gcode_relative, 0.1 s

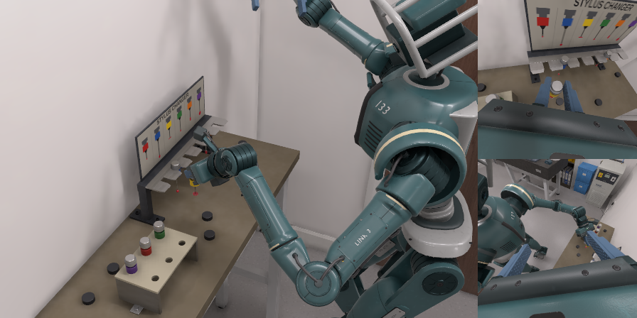R 377 -80 532, -21 77 -61, 89 41 21, 110. L 548 131 187, 61 -52 -60, -65 -76 0, 24. Base. Camera 285 1154 982, 12 -80 -59, -99 -15 1

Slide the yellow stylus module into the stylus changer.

T2 G91 G1 X1.9 Y-22.1 Z-7.2 A0.0 B0.0 C0.0 S0.0
